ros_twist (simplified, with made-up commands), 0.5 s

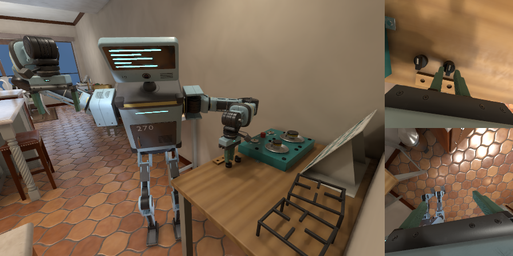R 374 -325 1196, 0 0 -100, 0 -100 0, 110. L 389 356 895, 0 0 -100, 46 -89 0, 25. Base. Camera 1085 36 1343, -92 18 -35, 20 98 -2

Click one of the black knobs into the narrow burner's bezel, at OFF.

right_twist: {linear: {x: 0.000, y: 0.000, z: 0.000}, angular: {x: 0.00, y: 0.00, z: 0.00}}
right_gripper: {position: 0.110}
left_twist: {linear: {x: 0.000, y: 0.001, z: -0.031}, angular: {x: 0.00, y: 0.00, z: -0.02}}
left_gripper: {position: 0.025}
cmd_vel: {linear: {x: 0.000, y: 0.000}, angular: {z: 0.000}}
